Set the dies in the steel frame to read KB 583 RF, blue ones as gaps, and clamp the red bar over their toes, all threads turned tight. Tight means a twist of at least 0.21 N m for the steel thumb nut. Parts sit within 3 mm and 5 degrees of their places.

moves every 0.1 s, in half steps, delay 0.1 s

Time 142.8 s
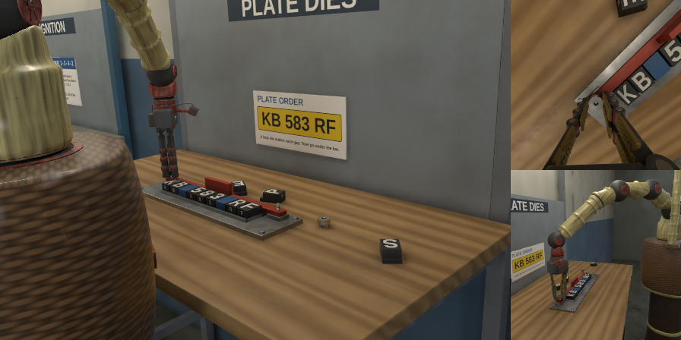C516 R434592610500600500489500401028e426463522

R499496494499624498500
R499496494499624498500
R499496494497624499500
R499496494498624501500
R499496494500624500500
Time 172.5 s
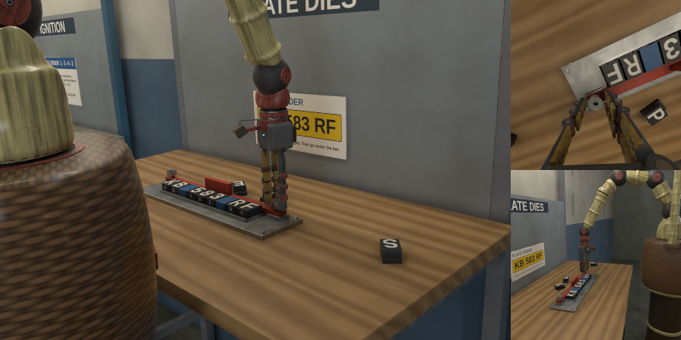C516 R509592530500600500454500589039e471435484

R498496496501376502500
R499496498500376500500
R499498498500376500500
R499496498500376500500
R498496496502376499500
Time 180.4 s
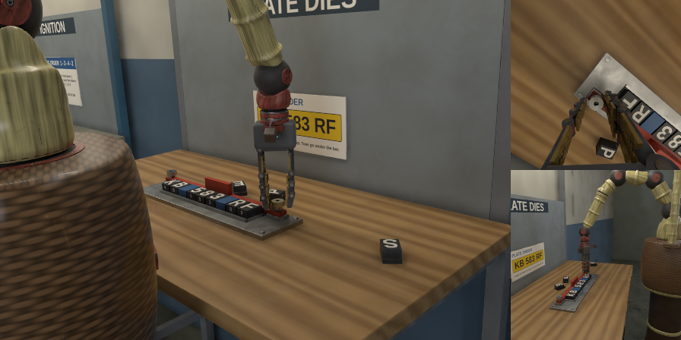C516 R509592530500600500400500500039e472435485

R499496498502376499500
R498496496500376500500
R498496496500376500500
R499496498501376502500
R499496498501376502500
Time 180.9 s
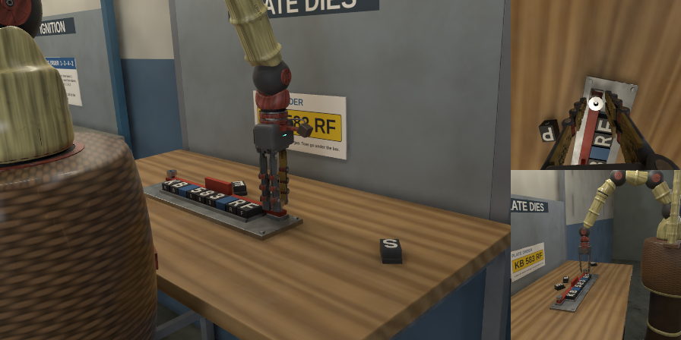C516 R509592530500600500444500417039e472435485

R499496498500376500500
R498496496502382499480
R498496496502416499500
R498496496500452500500
R499496498500480500500
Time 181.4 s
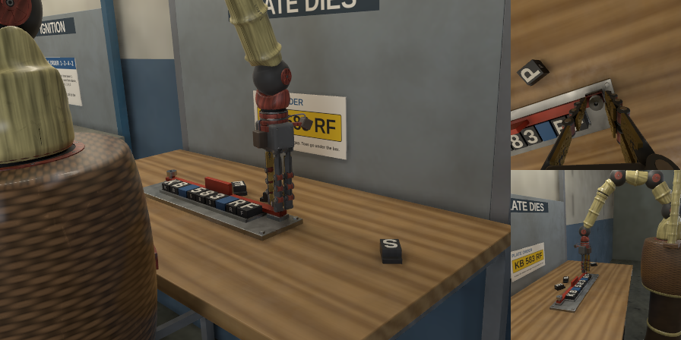C516 R509592530500600500549500413039e472435485

hold
hold
hold
hold
hold
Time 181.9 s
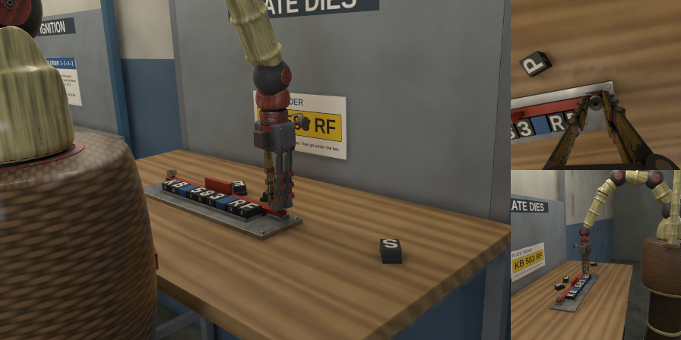C516 R509592530500600500557500418028e472435485

R499496498500550500500
R499496498500598500500
R499496498500622500500
R499496498500622500500
R499496498500624500500
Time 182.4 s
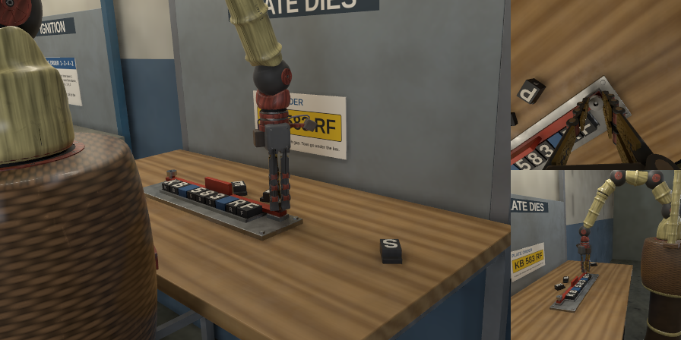C516 R509592530500600500517500401028e472435485

R499496498500624500500
R497496499500624500500
R497496499500624500500
R497496499500624500500
R497496499500624500500
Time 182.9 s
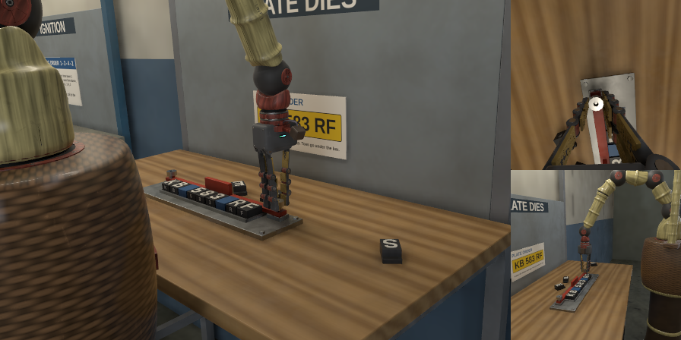C516 R509592530500600500414500448028e472435485

R497496499500624500500
R497496499500624500500
R500496500500624500500
R500496500500624500500
R500496500500626500500
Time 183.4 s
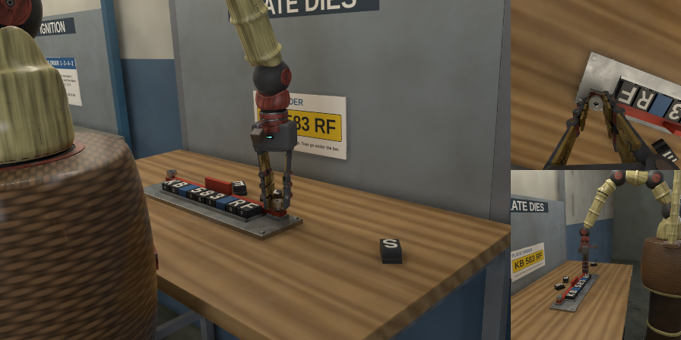C516 R509592530500600500414500552028e472435485

R500496500500626500500
R500496500500624500500
R500496500500624500500
R500496500500624500500
R500496500500624500500
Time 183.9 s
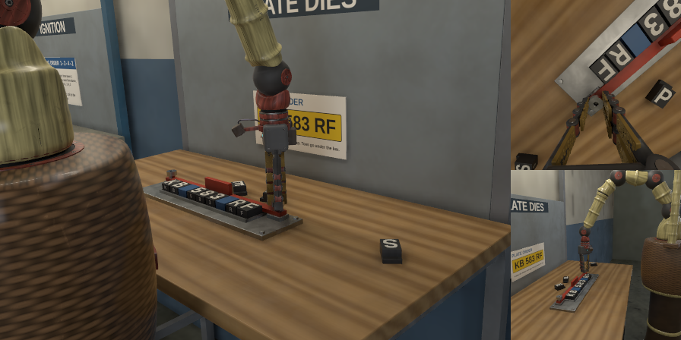C516 R509592530500600501507499600028e472435485

R500496500498624501500
R499496498498624501500
R499496498498624501500
R499496498497624499500
R499496498498624501500
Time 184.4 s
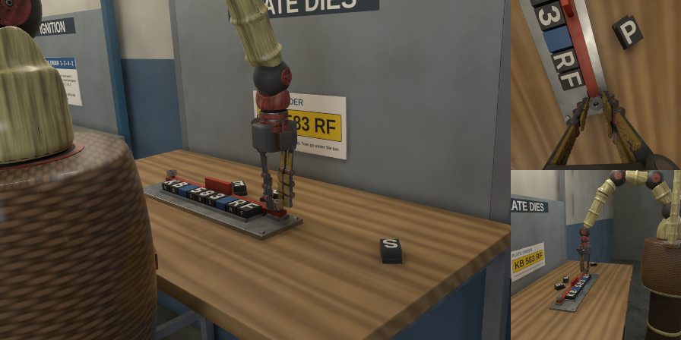C516 R509592530500600501592500540028e472435485

R499496498500618500511
R499496498500586500500
R499496498500548500500
R499496498500520500500
hold
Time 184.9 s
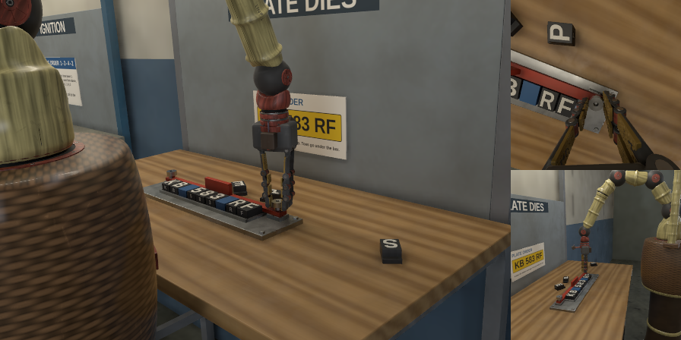C516 R509593530500600500591500459033e472435486

hold
hold
hold
hold
R498496496500450500500
R498496496500402500500
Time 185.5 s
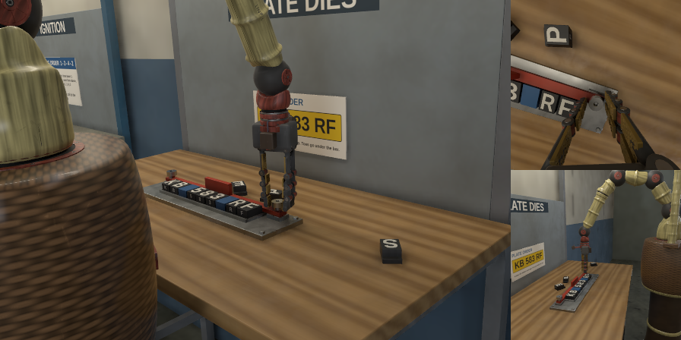C516 R509593530500600500591500458039e472435486

R498496496502378499500
R499496498502378499500
R499496498500376500500
R499496498500376500500
R500498496501376502500
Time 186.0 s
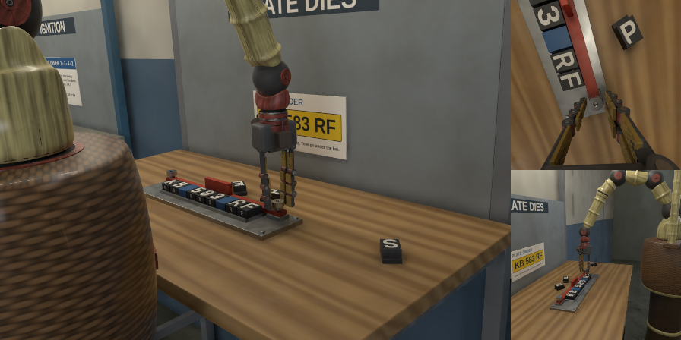C516 R509592530501600500581500559039e472435486

R500498496501376502500
R498496496500376500500
R499496498500376500500
R499496498500376500500
R499496498500376500500
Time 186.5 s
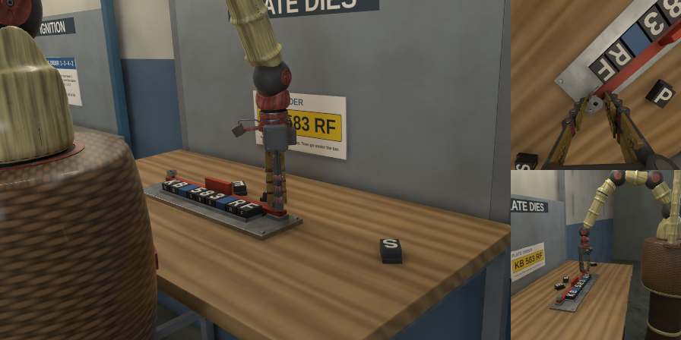C516 R509593530500600500496500600039e472435486

R499496498500376500500
R498496496501376502500
R498496496501376502500
R498496496500376500500
R499496498502376499500
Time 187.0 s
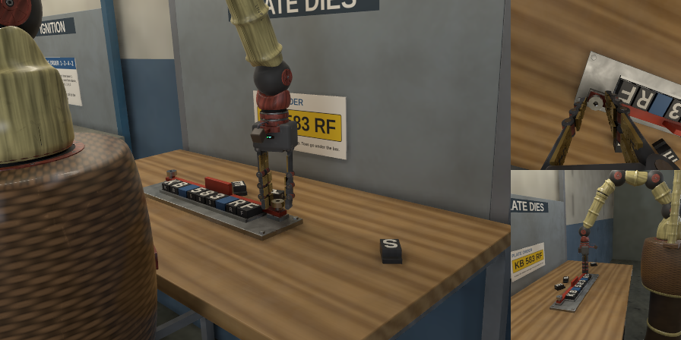C516 R509593530500600500405500532039e472435486

R499496498500376500500
R501496497500376500500
R498498496500376500500
R498498496501376502500
R498496496501376502500
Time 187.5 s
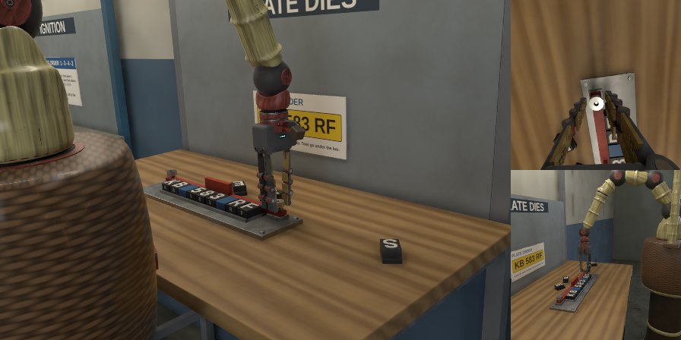C516 R509593530500600500428500431039e472435486

R499494498503376501500
R499496498502376499500
R498496496500376500500
R498496496500382500480
R499496498500414500500
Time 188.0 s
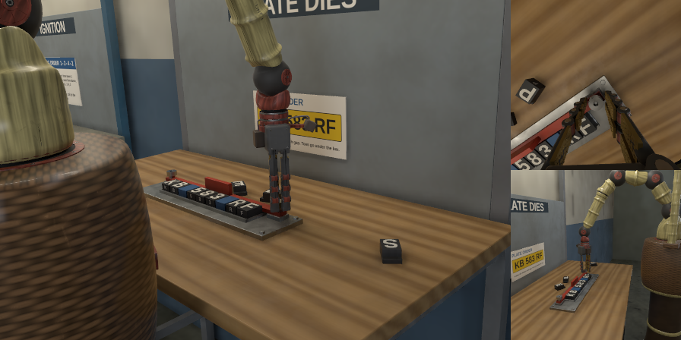C516 R509593530500600500528500404039e472435486

R499498498500452500500
R499496498500482500500
hold
hold
R499496498502500499500
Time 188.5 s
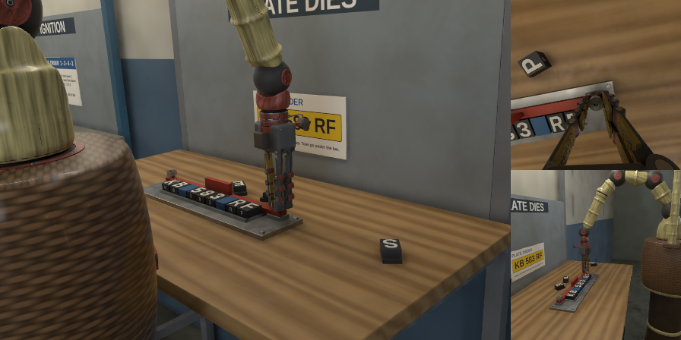C516 R509593530500600500556500417028e472435486

hold
hold
R499496498500548500500
R499496498500596500500
R499496498500622500500
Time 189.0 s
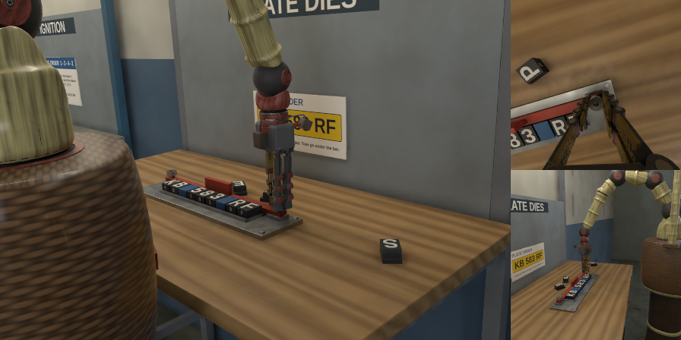C516 R509593530500600500538500407028e472435486

R499496498500624500500
R499496498500624500500
R499496498500624500500
R499496498500624500500
R497496499499624498500
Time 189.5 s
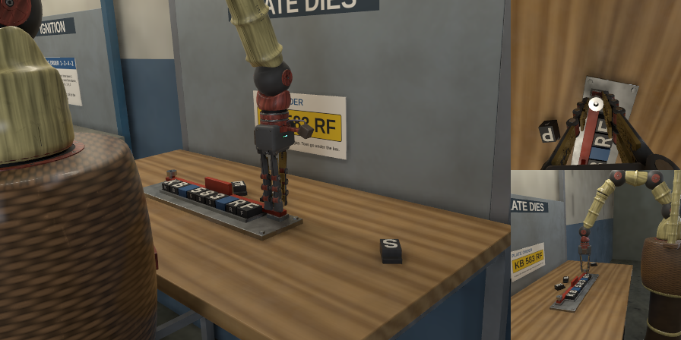C516 R509593530500600500436500423028e473435486

R497496499499624498500
R497496499500624500500
R499496498500626500500
R499496498500624500500
R499496498502624499500
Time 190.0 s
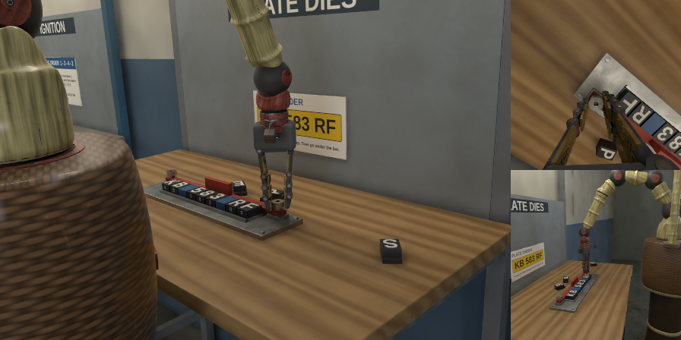C516 R509593530500600500401500511028e472435486

R499496498502624499500
R500496500499624498500
R500496500499624498500
R500496500499624498500
R500496500499624498500
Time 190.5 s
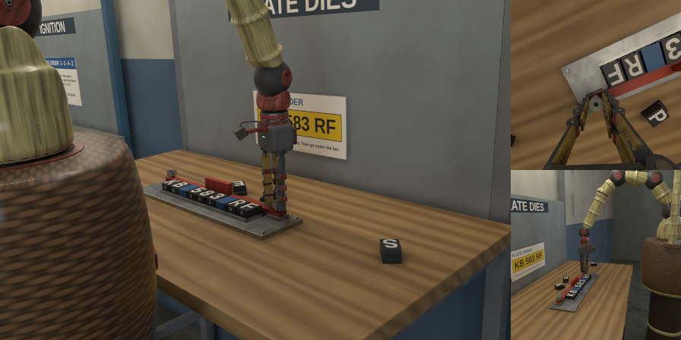C516 R509593530500600500474500597028e473435486

R500496500499624498500
R500496500499624498500
R499496498499624498500
R499496498500624500500
R499496498500624500500
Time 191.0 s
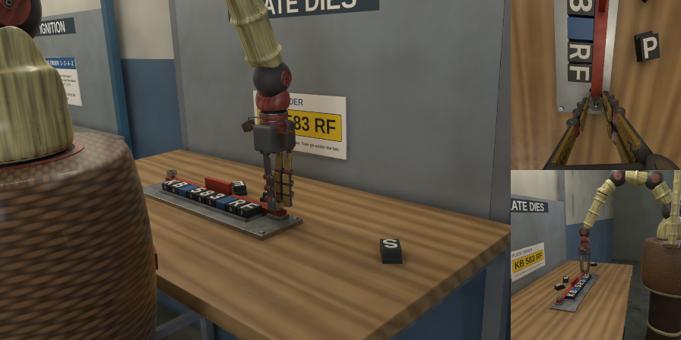C516 R509593530500600500574500568028e472435486

R499496498500624500500
R499496498500624500500
R499496498500618500511
R499496498500586500500
R499496498500548500500
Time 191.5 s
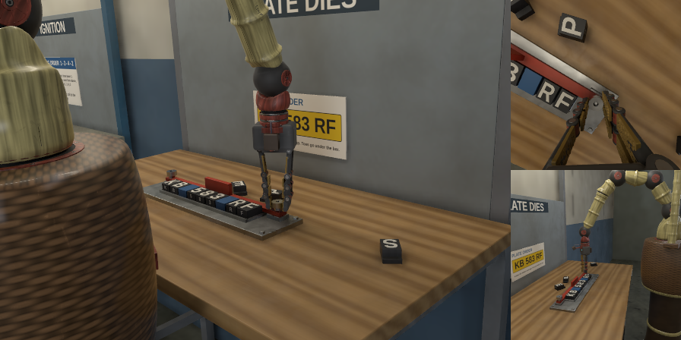C516 R509593530500600501597500478028e472435486

R499496498500520500500
hold
hold
hold
hold
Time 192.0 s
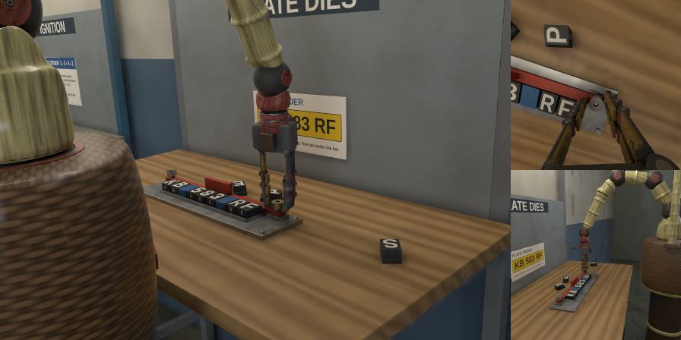C516 R509593530500600501590500456039e473435486

hold
R498496492500456500500
R499496489500412500500
R501496488500388500500
R502496492500386500500
R504496495500386500500
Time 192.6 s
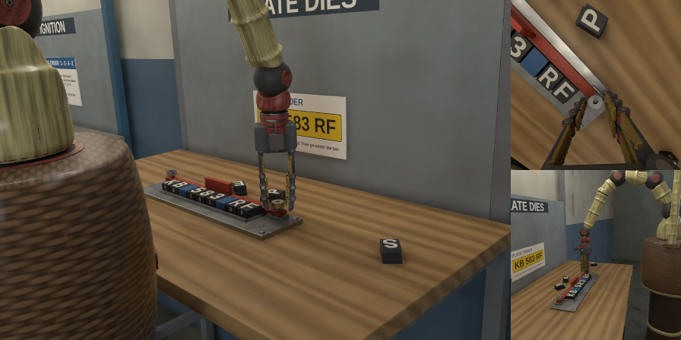C516 R509593529500600500600500504039e473435485

R504496500500386500500
R503498501500386500500
R501498502500386500500
R501496502501388502500
R502494504501388502500
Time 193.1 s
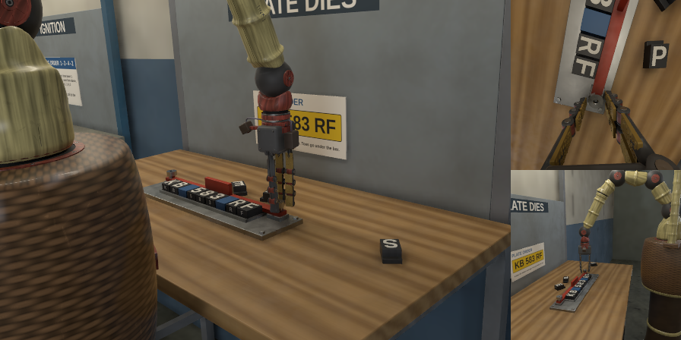C516 R510593529500600500541500591039e473435485

R500496504500386500500
R497498504500386500500
R497496504500386500500
R496496502501394502500
R498496501503426501500
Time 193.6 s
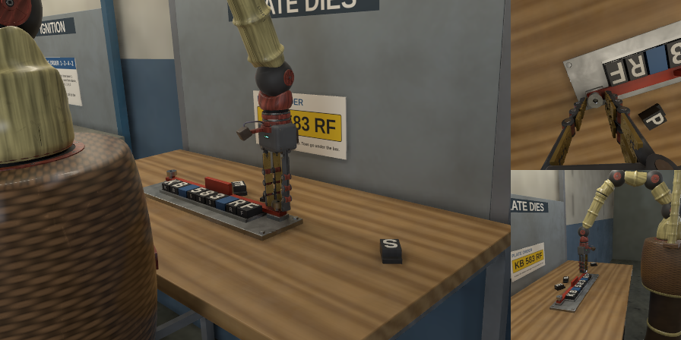C516 R510593531500600500446500584039e473436486

R497498499502464499500
R498496496500488500500
hold
hold
hold
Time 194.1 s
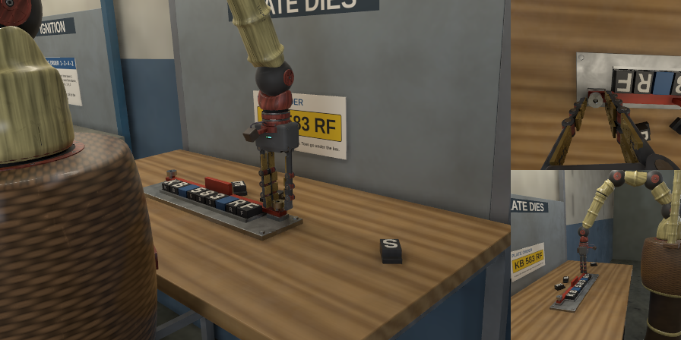C516 R510593531500600500427500568039e473436486

hold
R498496496502500499480
Re491522491
hold
hold
hold
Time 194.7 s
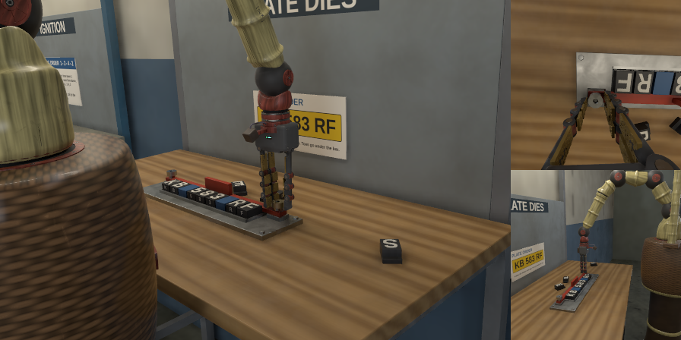C516 R510593531500600501427500568032e472436485

hold
hold
hold
R499498498500506500500
R500498496500544500500
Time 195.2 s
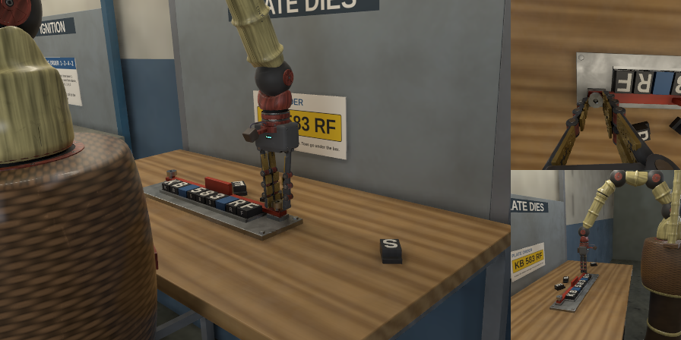C516 R510593531500600500427500568028e472436485

R502498495500586500500
R502498492500610500500
R502498490500616500500
R500498491498616501500
R497498490498616501500
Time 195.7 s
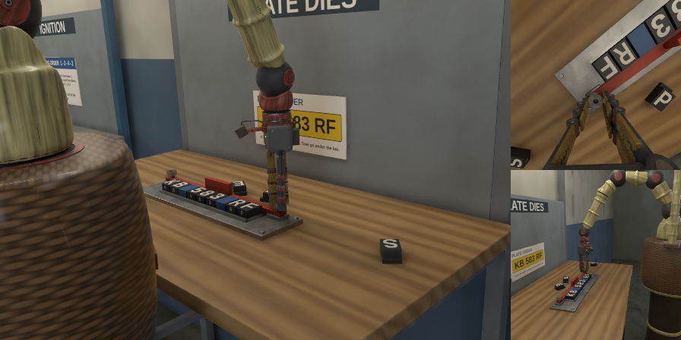C516 R510593530500600501498499600028e473436485

R497498490497616499500
R495498491497616499500
R495498491497614499500
R494498492500614500500
R492498493500616500500
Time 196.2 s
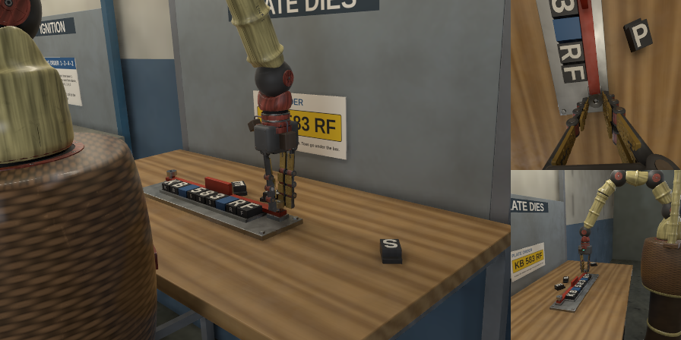C516 R510593529500600501584500555028e472436484

R493498495498616501500
R493498495498616501500
R491498496498610501500
R494498497500576500500
R496498497500540500500
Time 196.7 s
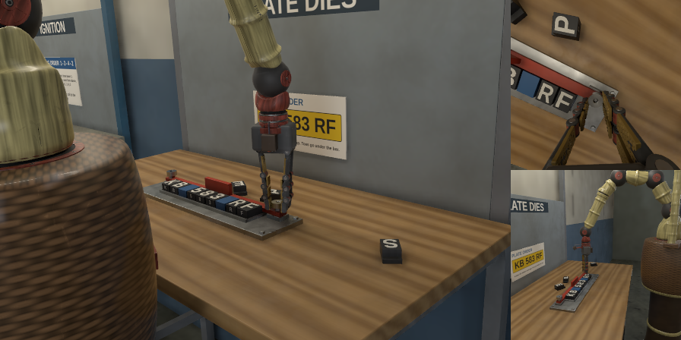C516 R508593528500600500593500462028e472435484

hold
hold
hold
R498498496500502500516
hold
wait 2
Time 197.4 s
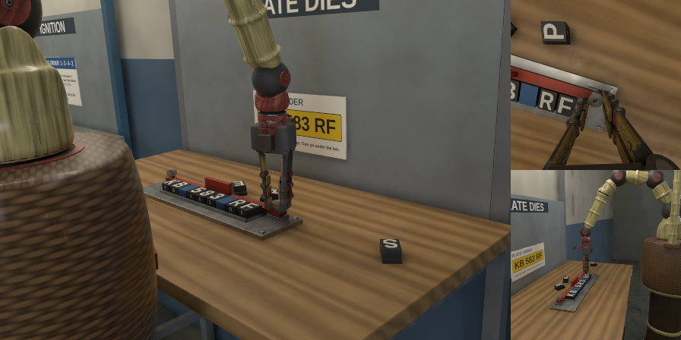C516 R508593528500600501589500454028e472435484

R499496498
hold
hold
hold
R497478499500498500500
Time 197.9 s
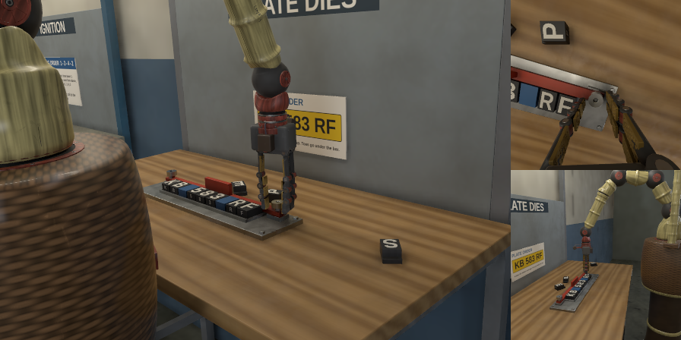C516 R508593528500600500588500453044e472435484

R495448503500494500500
R476434524500480500500
R444446557500464500500
R417470587500452500500
R409486601500448500500
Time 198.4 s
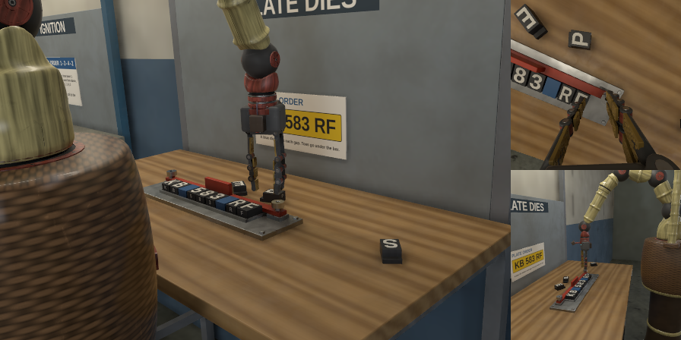C516 R503583534500600501594500465044e466429484

R407496602500446500500
R409498601500446500500
R407496597501446502500
R407496597501446502500
R408496599501446502500
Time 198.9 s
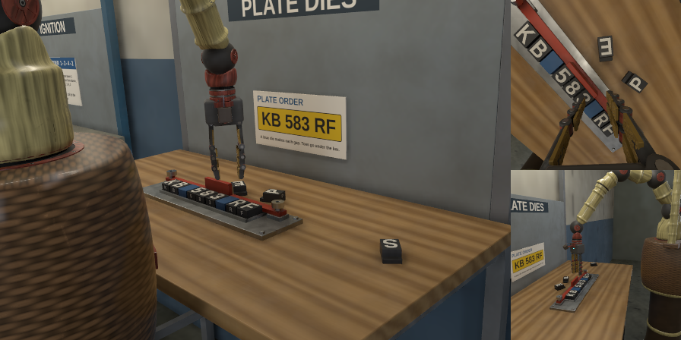C516 R477582563501600500599499516044e451432498

R409498601501448502500
R409498601503448501500
R408496599503446501500
R406496600503446501500
R408496599501448502500
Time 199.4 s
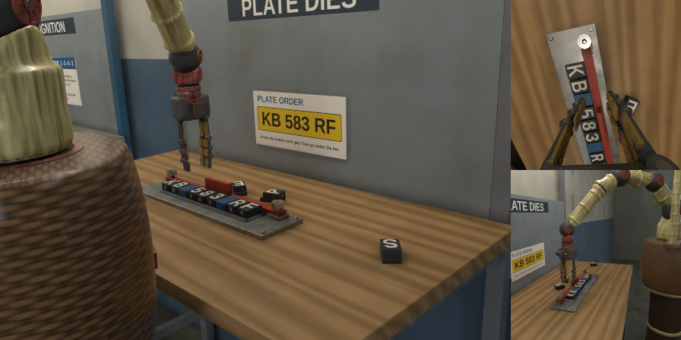C516 R456582587501600499583500556044e438442510

R415502591501452502500
R428508577501458502500
R450518554503468501500
R472522528503478501500
R490518510503488501500
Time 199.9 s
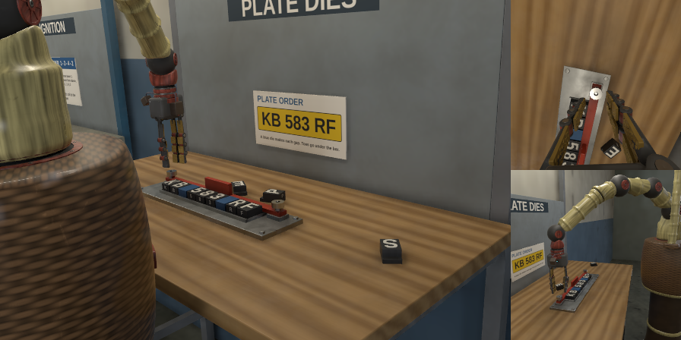C516 R436584609501600499555500584044e427457521

R497508499
R499500498503498501500
hold
hold
hold
R500496496
